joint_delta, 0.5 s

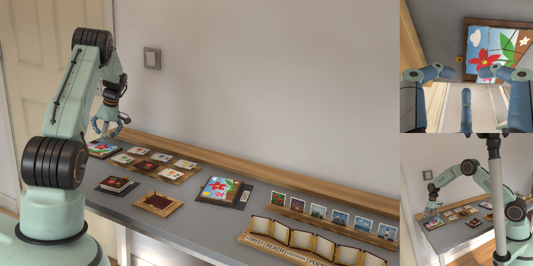R joints -27 37 78 12 49 -135, 496 337 844, -2 26 -96, -90 42 13, 43, tips 0 -30 133, 26 16 133, -25 14 132. Torso joints 182. Base. Camera -605 -676 1427, 83 43 -36, 47 -88 3

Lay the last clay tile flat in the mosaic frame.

R499500501499500501501t500500500i500500500m500500500 B528468500
